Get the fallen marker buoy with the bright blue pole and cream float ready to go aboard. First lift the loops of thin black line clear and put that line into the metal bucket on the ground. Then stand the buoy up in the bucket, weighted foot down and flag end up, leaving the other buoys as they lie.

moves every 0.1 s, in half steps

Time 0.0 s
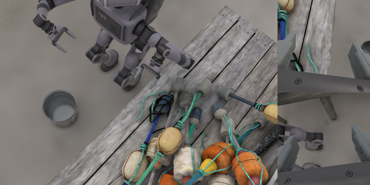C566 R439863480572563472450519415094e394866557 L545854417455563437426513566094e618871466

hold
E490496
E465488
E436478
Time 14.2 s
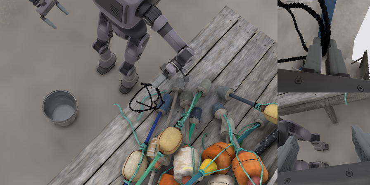C566 R431819489571563469446519418094e390822568 L553807391431533435477406476014e611846467

hold
hold
hold
hold
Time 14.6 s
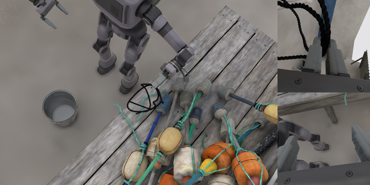C566 R431819489571563469446519418094e390822568 L553807391431533435477406476014e611846467

hold
hold
hold
hold
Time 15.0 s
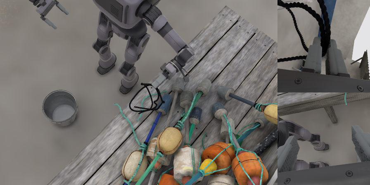C566 R431819489571563469446519418094e390822568 L553807391431533435477406476014e611846467

hold
hold
hold
hold
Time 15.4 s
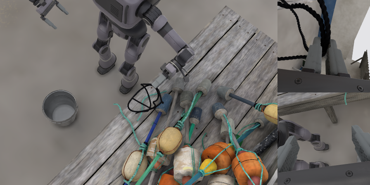C566 R431819489571563469446519418094e390822568 L553807391431533435477406476014e611846467

hold
hold
hold
hold
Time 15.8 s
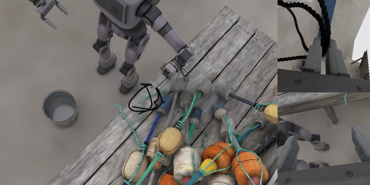C566 R431819489571563469446519418094e390822568 L553807391431533435477406476014e611846467

hold
hold
hold
hold
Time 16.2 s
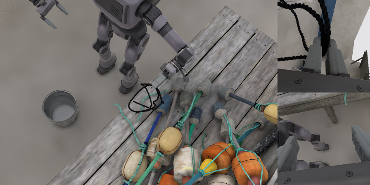C566 R431819489571563469446519418094e390822568 L553807391431533435477406476014e611846467

hold
L472510511494504499500
L441524520489510498500
L417534525485516497500
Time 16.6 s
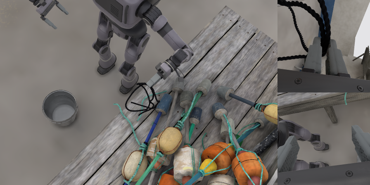C566 R431819489571563469446519418094e390822568 L545811394429531437474405482014e610848468

L400540531481518498500
L393544535481520498500e494516512
L392544537481520496500e497506503
L392546537481520496500e494502493
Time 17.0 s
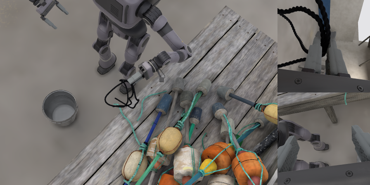C566 R431819489571563469446519418094e390822568 L521821402421525444470404500014e609852470

L391546535481520496500
L392546537481520496500
L392546539481520496500
L394548539483520496500
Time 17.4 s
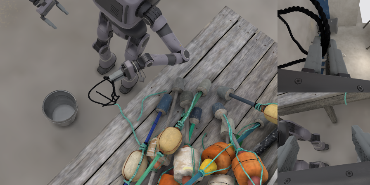C566 R431819489571563469446519418094e390822568 L497832410414520454469407517014e605851464

L394550539484520493500
L394552539486518493500
L396552540488518492500e422540473
L397554542490518490500e419538477
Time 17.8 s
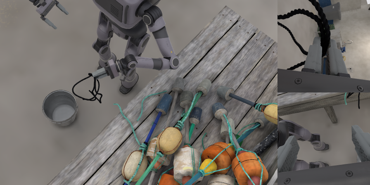C566 R431819489571563469446519418094e390822568 L474843419409522464467411531014e590859457

L399556542489516488500e413538487
L399558542491516488500e410538494
L399558544491516488500e411532498
L399560544493514487500e410526500
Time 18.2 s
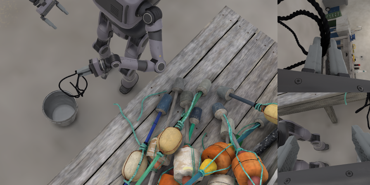C566 R431819489571563469446519418094e390822568 L452856429408528473463416541014e571867455

L402562545494514485500
L403564545494514485500
L407566544494512483500
L409570543494512483500
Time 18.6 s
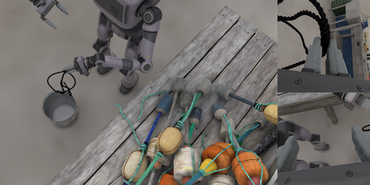C566 R431819489571563469446519418094e390822568 L431870439409537481458423548014e551871457

L411574543494512481500e416494509
L417580540491512479500
L422586536491512479500
L431596532489512478500
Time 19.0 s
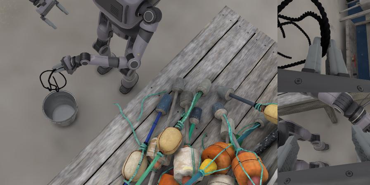C566 R431819489571563469446519418094e390822568 L413888448414549488453432556014e533869460

L443606527484514477500
L461616519480514476500
L480622511478512476500
L495624503476512477500
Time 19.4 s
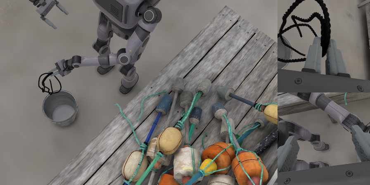C566 R431819489571563469446519418094e390822568 L405913453422561488450450570014e519866466

L504622499476510477500
L505602497479508480500
L503574497484506485500
L503540497492504492500
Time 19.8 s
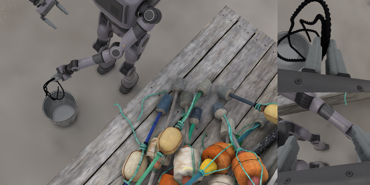C566 R431819489571563469446519418094e390822568 L406933452429569484449466579014e508862475

hold
hold
hold
hold
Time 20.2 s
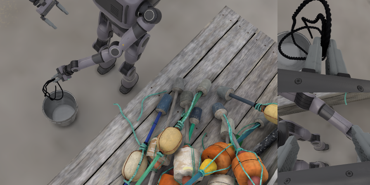C566 R431819489571563469446519418094e390822568 L406933452429569484450466580014e507862475

hold
hold
hold
hold
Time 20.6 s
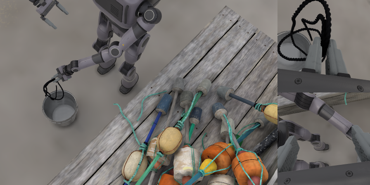C566 R431819489571563469446519418094e390822568 L406933452429569484450466580014e507862475

hold
hold
hold
hold
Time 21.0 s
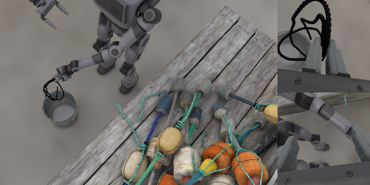C566 R431819489571563469446519418094e390822568 L406933452429569484450466580014e507862475

L500500500
hold
hold
hold
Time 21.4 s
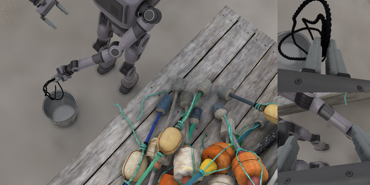C566 R431819489571563469446519418094e390822568 L406933452429569484450466580014e507862475

hold
hold
hold
hold
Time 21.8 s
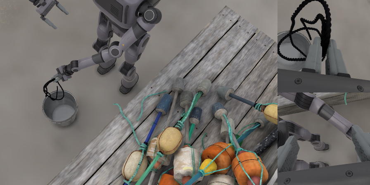C566 R431819489571563469446519418094e390822568 L406933452429569484450466580014e507862475

hold
hold
hold
hold
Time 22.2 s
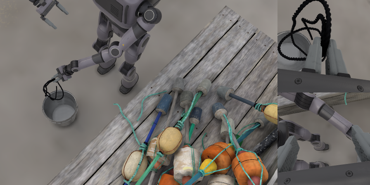C566 R431819489571563469446519418094e390822568 L406933452429569484450466580014e507862475

hold
hold
hold
hold
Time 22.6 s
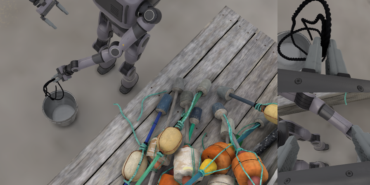C566 R431819489571563469446519418094e390822568 L406933452429569484450466580014e507862475

hold
hold
hold
hold
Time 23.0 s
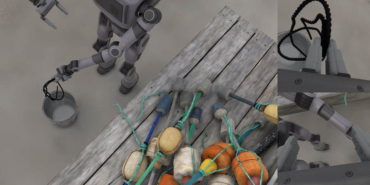C566 R431819489571563469446519418094e390822568 L406933452429569484450466580014e507862475

hold
hold
hold
hold
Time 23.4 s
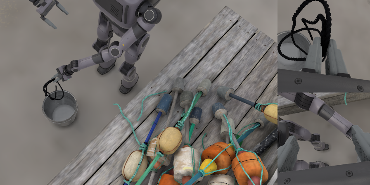C566 R431819489571563469446519418094e390822568 L406933452429569484450466580014e507862475

hold
hold
hold
hold
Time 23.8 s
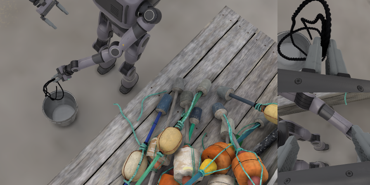C566 R431819489571563469446519418094e390822568 L406933452429569484450466580014e507862475

hold
hold
hold
hold
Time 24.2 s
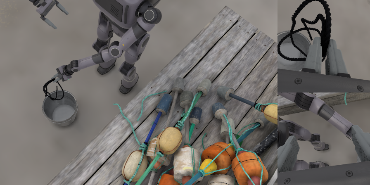C566 R431819489571563469446519418094e390822568 L406933452429569484450466580014e507862475

hold
hold
hold
hold
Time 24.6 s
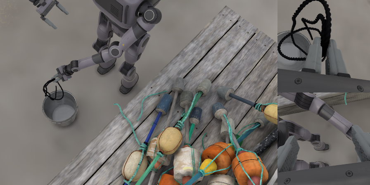C566 R431819489571563469446519418094e390822568 L406933452429569484450466580014e507862475

hold
hold
hold
hold
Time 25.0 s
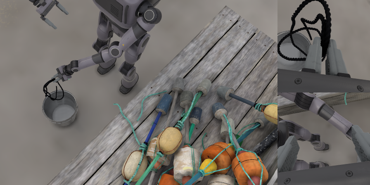C566 R431819489571563469446519418094e390822568 L406933452429569484450466580014e507862475

hold
hold
hold
hold
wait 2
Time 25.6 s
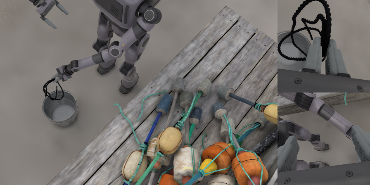C566 R431819489571563469446519418094e390822568 L406933452429569484450466580014e507862475

hold
R500506500 L500506500e498502498
R500512500e500512500 L500512500e498508498
R500518500e500518500 L500518498e500516498
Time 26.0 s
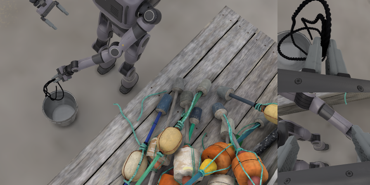C566 R431820489571563469446519418094e390823568 L406935452429569484450466580014e507862475

R500524500e500524498 L500522498e500524500
R500530500e500530498 L500530498e500532500
R500536500e500536498 L500536500e500538500
R500540500e500540500 L500542498e495536503
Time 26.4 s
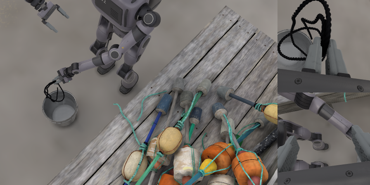C566 R431828489571563469446519418094e390830568 L406942452429569484450466580014e507869475

R500546500e500544502 L500546498e488532509
R500546500e500542502 L498546500e486532511
R500544500e500540502 L498542500e491534506
R500538500e500538500 L500538498e496536501
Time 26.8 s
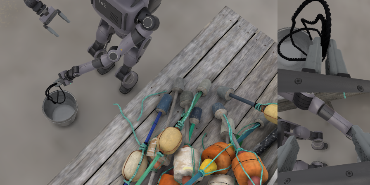C566 R431838489571563469446519418094e390840569 L406952452429569484450466580014e505877477

R500536500e500538500 L500538498e498538500
R500538500e500538500 L500540500e500540500
R500540500e500540500 L500540500e498540500
R500540500e500540500 L500540500e497538503
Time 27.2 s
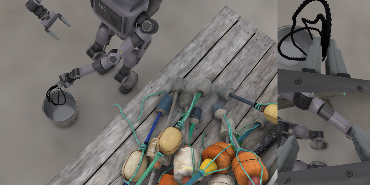C566 R431847489571563469446519418094e390848569 L406961452429569484450466580014e505885477

R500538502e500538500 L500538500e498538502
R500536502e500538500 L500538500e498538500
R500536500e500538498 L500536498e500538498
R500538500e500536498 L500536498e500538498
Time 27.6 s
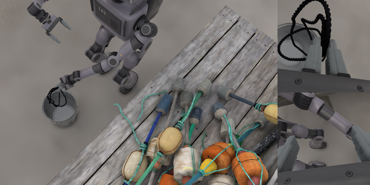C566 R431854489571563469446519418094e390857569 L406969452429569484450466580014e505894477

R500538500e500536500 L500538498e500538500
R500540500e500540500 L500540500e495538503
R500536500e500538498 L498538500e498538500
R500540500e500540500 L500540500e498540500
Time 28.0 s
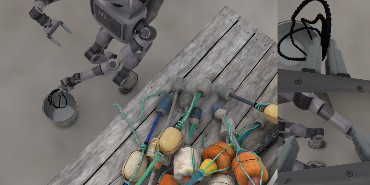C566 R431864489571563469446519418094e390866569 L406978452429569484450466580014e505903477

R500540500e500538500 L500540498e497538503
R500540500e500540500 L500540500e498540502
R500538500e500538500 L500538500e500538500
R500538500e500538500 L500538498e498536500
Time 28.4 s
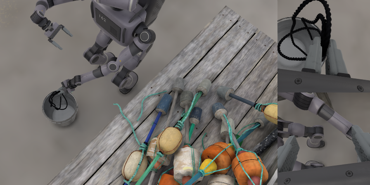C566 R431871489571563469446519418094e390874569 L406986452429569484450466580014e505912477

R500538500e500538500 L500538498e498538500
R500538500e500538500 L500538500e500538500
R500538500e500538500 L500538500e500538500
R500538500e500538498 L500536498e500538500
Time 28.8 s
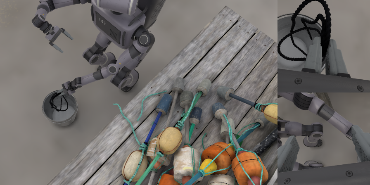C566 R431881489571563469446519418094e390883569 L406996452429569484450466580014e505920477

R500536500e500538498 L500538498e500538500
R500538500e500538500 L500540500e498538500
R500538500e500538500 L498538500e498538500
R500540500e500540500 L500538500e498540500
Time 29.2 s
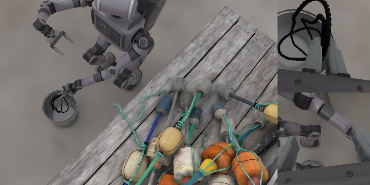C566 R431890489571563469446519418094e390891569 L406999452429569484450466580014e505929477

R500540500e500540500 L500540498e497536503
R500540500e500540500 L500540498e497536503
R500540500e500538500 L498538500e498540500
R500540500e500540500 L500540500e498540502
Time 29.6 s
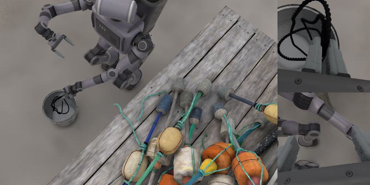C566 R431899489571563469446519418094e390900569 L406999452429569484450466580014e505937477

R500536500e500538500 L502540500e500540500
R500536500e500536500 L500538500e500538500
R500538500e500538500 L500540498e498538500
R500542500e500542500 L498540500e498540500
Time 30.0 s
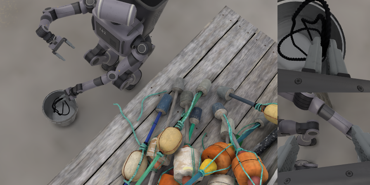C566 R431907489571563469446519418094e390909569 L406999452429569484450466580014e505946477

R500542500e500542500 L500540500e500540500
R500538500e500538500 L500538498e500540500
R500532500e500536498 L500534498e507544494
R500526500e501532496 L500528500e512546489
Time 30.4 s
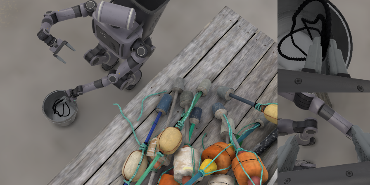C566 R431915489571563469446519418094e390917569 L406999452429569484450466580014e506956476

R500520500e500524498 L500520500e508532492
R500514500e500514500 L500512500e500514500
Re500506500 Le498504502
hold
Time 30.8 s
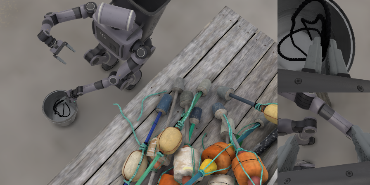C566 R431917489571563469446519418094e390921568 L406999452429569484450466580014e507960475

L500502500
hold
hold
hold
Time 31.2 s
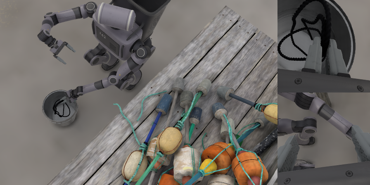C566 R431917489571563469446519418094e390921568 L406999452429569484450466580014e507960475

hold
hold
hold
hold
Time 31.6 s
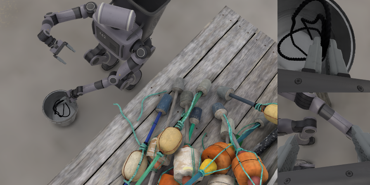C566 R431917489571563469446519418094e390921568 L406999452429569484450466580014e507960475

L500502500500500500540
L500502500500500500540
L500500500500500498540
L500500500500500498540
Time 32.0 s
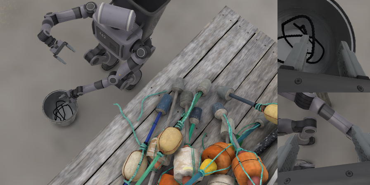C566 R431917489571563469446519418094e390921568 L406999452430569484449467580062e506960475

L500500500500500500518
hold
hold
hold
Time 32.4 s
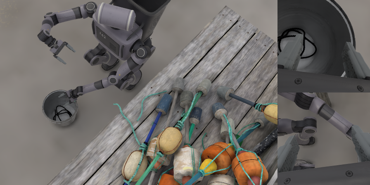C566 R431917489571563469446519418094e390921568 L406999452430569484450467580070e506960475

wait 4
R500498500 L500498500
R500490500e500490500 L500490500e500492500
R500478500e500478500 L500478500e500478500
R500466500e500466500 L500466500e500466500
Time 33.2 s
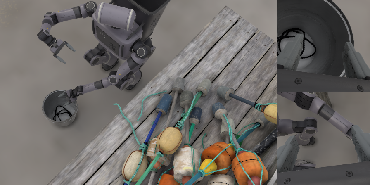C566 R431915489571563469446519418094e390919568 L406999452430569484450466580070e507958475

R500456500e500458498 L500456500e505462495
R500450502e500454498 L502448500e510464491
R500452500e500456498 L502452500e507462494
R500458500e500458498 L500458500e500458500
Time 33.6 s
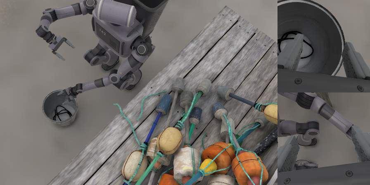C566 R431904489571563469446519418094e390909568 L406999452430569484450467580070e508949474

R500462500e500460500 L500462500e498458502
R500460500e500458500 L500460500e500460500
R500460500e500460500 L500460502e502462500
R500460500e500460500 L500460500e500460500
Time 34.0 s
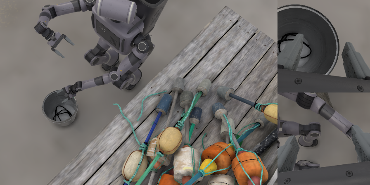C566 R431896489571563469446519418094e390900568 L406999452430569484450467580070e508940474

R500460500e500460500 L500462500e500460500
R500462500e500460500 L500462500e500462500
R500462500e500462500 L500462500e500460500
R500464500e500462500 L500464500e500460500
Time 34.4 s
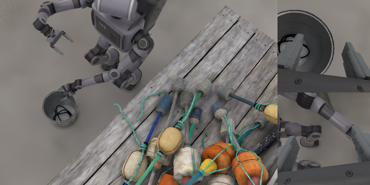C566 R431886489571563469446519418094e390891568 L406999452430569484449467580070e508931474

R500464500e500464500 L500464500e498462502
R500462500e500462500 L500460500e500462502
R500466500e500462500 L500464500e497458503
R500474500e501468504 L500474500e488456509
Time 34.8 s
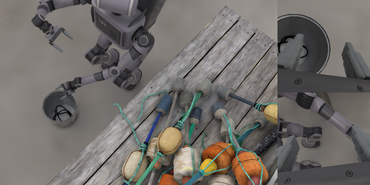C566 R431878489571563469446519418094e390882568 L406993452430569484449466579070e508923474

R500488500e500482502 L500488500e492472508
L500496500
hold
hold
